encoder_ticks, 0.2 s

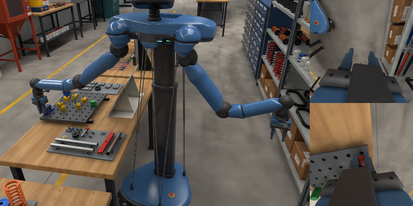R joints 72 45 46 0 -92 -86, 263 -789 78, 0 0 -100, 24 -97 0, 21. L joints 95 32 83 0 -114 85, 37 745 148, 0 1 -100, 0 100 1, 47. Torso joints 694. Base. Camera 1394 636 1028, -79 -37 -48, -42 91 -2
2872,2564,2575,2050,1003,1065,21,3124,2414,2990,2047,749,3017,47,694,0,0,2048

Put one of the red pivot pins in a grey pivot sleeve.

2878,2563,2577,2048,1003,1056,11,3124,2414,2990,2047,749,3017,47,694,0,0,2048
